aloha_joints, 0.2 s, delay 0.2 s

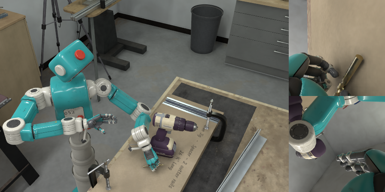R joints 100 27 -94 119 -20 -11 20, 311 132 1150, 71 70 7, -70 72 -6, 63, tips 10 -8 81, 14 69 82, 3 70 83, -8 70 80, -19 69 68. L joints 36 48 -20 100 28 -81 9, 409 290 954, 2 36 -93, -100 6 0, 11, tips 11 -16 72, 11 -45 72, 4 -29 49, -7 -26 44, -14 -26 40. Torso joints 390. Camera 1155 23 2007, -74 22 -64, 29 96 0
[0.632, 0.837, -0.352, 1.746, 0.495, -1.407, 0.152, 0.17, 0.011, -0.016, 0.072, 0.011, -0.045, 0.072, 0.004, -0.029, 0.049, -0.007, -0.026, 0.044, -0.014, -0.026, 0.040, 1.752, 0.470, -1.637, 2.077, -0.352, -0.199, 0.347, 1.00, 0.010, -0.008, 0.081, 0.014, 0.069, 0.082, 0.003, 0.070, 0.083, -0.008, 0.070, 0.080, -0.019, 0.069, 0.068, 0.390]

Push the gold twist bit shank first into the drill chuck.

[0.633, 0.837, -0.352, 1.745, 0.496, -1.407, 0.151, 0.06, 0.012, -0.021, 0.072, 0.012, -0.040, 0.073, 0.004, -0.029, 0.050, -0.007, -0.026, 0.044, -0.013, -0.026, 0.039, 1.753, 0.470, -1.637, 2.076, -0.352, -0.198, 0.348, 1.00, 0.010, -0.008, 0.081, 0.014, 0.069, 0.082, 0.003, 0.070, 0.083, -0.008, 0.070, 0.080, -0.019, 0.069, 0.068, 0.390]
